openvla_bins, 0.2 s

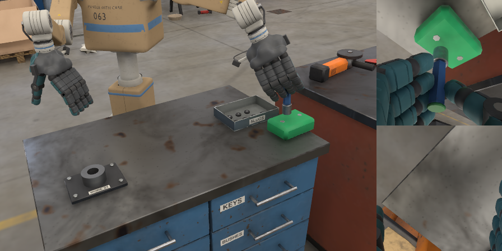R -446 -85 1206, 5 87 49, 95 10 -29, 156, tips 0 -96 181, 43 93 184, 14 93 184, -14 93 184, -43 93 184. L 316 -126 1140, 52 81 27, 22 -43 87, 12, tips 0 20 179, 43 -18 183, 14 -18 183, -14 -18 183, -43 -18 183. Camera 1514, -6 -87 -49

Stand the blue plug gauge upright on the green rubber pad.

128 128 128 128 128 128 255 128 128 128 128 128 128 128 128 128 128 128 128 128 128 128 145 128 135 128 119 124 0 128 128 128 128 128 128 128 128 128 128 128 128 128 128 128
